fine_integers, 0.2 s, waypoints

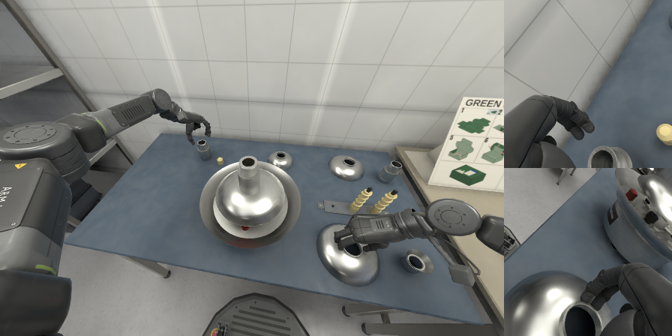R 355 -231 48, 0 2 -100, 0 100 2, 54, tips 15 13 124, 24 82 125, 6 81 125, -10 40 66, -21 39 59. L 690 348 120, 0 0 -100, -87 49 0, 63, tips 15 -7 124, 24 -85 126, 6 -86 125, -10 -40 66, -21 -39 59. Base. Head 10 39. Camera 148 15 559, 67 14 -73, 17 -98 -2
35516,-23083,4840,19,31375,364,5384,1463,1253,12417,2406,8150,12509,626,8123,12491,-988,4022,6578,-2103,3941,5927,68977,34842,12043,15783,-27143,31,6295,1450,-745,12437,2358,-8527,12557,637,-8554,12532,-988,-3997,6555,-2098,-3869,5938,0,0,0,1751,6818

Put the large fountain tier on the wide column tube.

35530,-23110,4554,27,31402,347,3808,1466,1729,12415,2308,8078,12514,636,8092,12490,-971,4011,6516,-2073,3939,5930,69018,34812,12021,15775,-27134,35,6271,1447,-775,12437,2354,-8520,12559,641,-8565,12532,-992,-4002,6572,-2067,-3871,5937,4,-4,-3,1746,6817
